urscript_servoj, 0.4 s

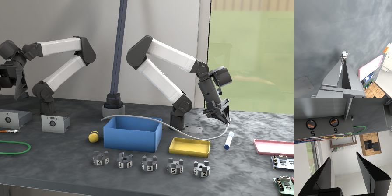R joints -37 -57 152 32 44 -30, 276 -328 129, 87 25 -42, -28 96 -1, 75. L joints -107 -46 160 41 78 -120, -3 494 28, 7 46 -88, 24 85 46, 9. Camera 1200 501 443, -93 -27 -27, -28 96 1
servoj([-0.6435, -0.9895, 2.6547, 0.5648, 0.7660, -0.5254]) # right
rq_move(0) # right
servoj([-1.8759, -0.8084, 2.7951, 0.7124, 1.3617, -2.0943]) # left
rq_move(224) # left

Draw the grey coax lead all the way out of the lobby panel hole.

servoj([-1.8759, -0.8064, 2.8073, 0.6968, 1.3596, -2.0943]) # left
rq_move(240) # left
